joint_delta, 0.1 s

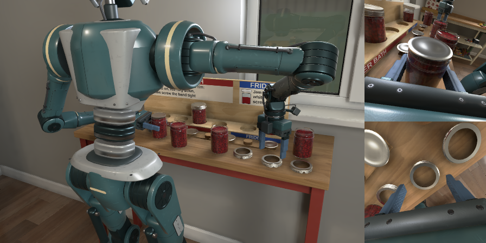R joints 80 90 -111 118 -106 63 -118, 302 -415 52, -1 0 -100, -50 -87 0, 84. L joints -4 33 -22 101 111 -59 89, 346 74 59, 10 -98 -18, -99 -10 -1, 67. Torso joints 476. Base. Camera -656 -590 531, 82 45 -36, 47 -88 -5

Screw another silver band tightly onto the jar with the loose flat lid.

R499500500496500497500500 L500500500501501500500490 B500500500
